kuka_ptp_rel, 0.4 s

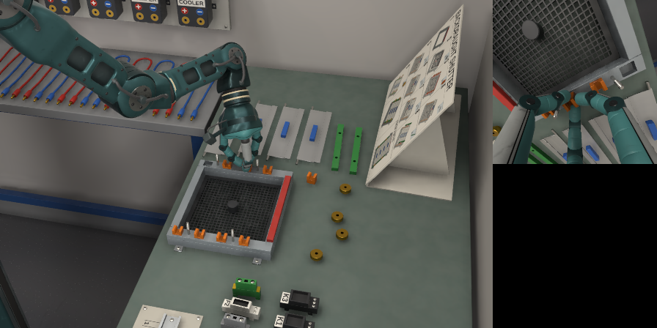R joints -18 29 57 -38 -105 -64, 503 63 51, 2 -5 -100, 19 98 -4, 10, tips 0 -16 152, 8 5 150, -13 7 152. Torso joints 829. Base. Camera 56 -965 1022, 30 69 -66, 90 -43 -4

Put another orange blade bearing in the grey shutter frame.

PTP_REL {A1 -0.09, A2 0.20, A3 -1.10, A4 0.03, A5 0.80, A6 0.69}
GRIP(0.0)
SET_thumb({thumb_x 0.0, thumb_y -1.5, thumb_z 0.8})
SET_index({index_x 0.2, index_y 0.1, index_z 0.9})
SET_middle({middle_x -1.9, middle_y 1.4, middle_z 1.1})
